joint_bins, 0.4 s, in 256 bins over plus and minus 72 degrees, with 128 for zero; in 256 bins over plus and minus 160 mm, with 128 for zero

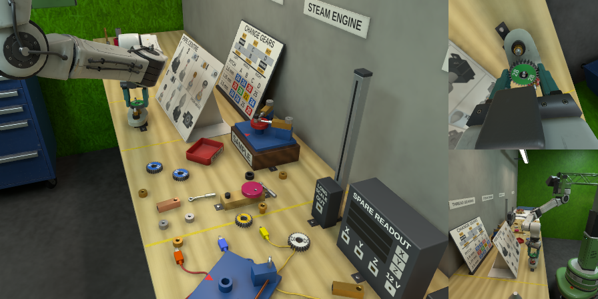R joints -31 65 -75 56 -118 87 16, 603 536 74, 0 0 -100, -93 37 0, 59. Torso joints 528. Base. Camera 477 -788 683, 29 79 -54, 94 -34 0

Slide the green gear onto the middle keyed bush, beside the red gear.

127 127 127 126 128 126 124 131 128 128 128 128
